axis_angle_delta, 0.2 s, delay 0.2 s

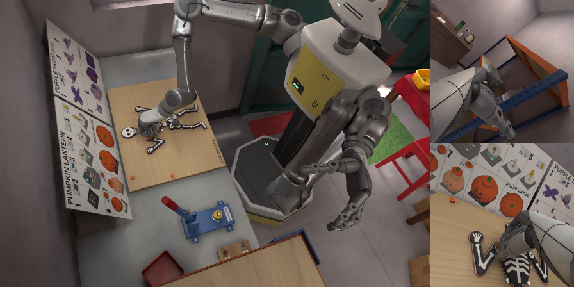R 695 -235 41, 9 7 -99, 90 -44 5, 0, tips 19 46 121, 20 59 122, 7 47 76, -11 44 67. L 552 379 576, 99 -14 -2, -14 -99 8, 104, tips 9 10 133, 25 -112 135, 7 -113 135, -11 -113 131. Base. Camera 899 434 1108, -34 -40 -85, -85 51 11

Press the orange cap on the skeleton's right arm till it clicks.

right position: -0.1 0.0 -1.9; rotation: 0.04 1.00 -0.05 0.6; thumb: 0.1 0.8 -0.2; index: 0.1 -0.8 -0.2; middle: 0.0 0.0 -0.5; ring: 0.0 0.2 -0.4
left position: 0.3 0.0 -0.1; rotation: 0.12 0.99 -0.02 0.1
base: 0.0 0.0 0.0
